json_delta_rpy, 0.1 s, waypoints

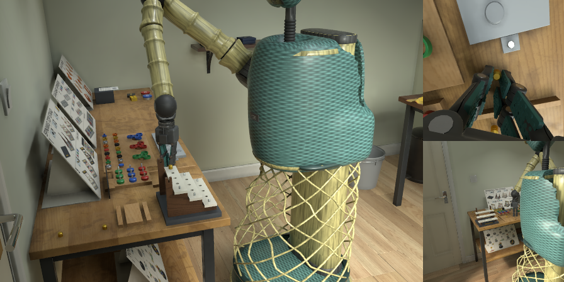R 510 -140 18, 1 0 -100, -76 65 0, 13. Base. Camera 1031 1366 711, -40 -84 -36, -90 44 -3

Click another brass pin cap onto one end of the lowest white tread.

{"arm": {"position": {"x": -0.1, "y": 2.4, "z": 23.1}, "rotation": {"roll": 0.0, "pitch": -0.1, "yaw": -0.3}, "grip": 0.00}, "base": {"forward": 0.0, "left": 0.0, "turn_left": -0.1}}
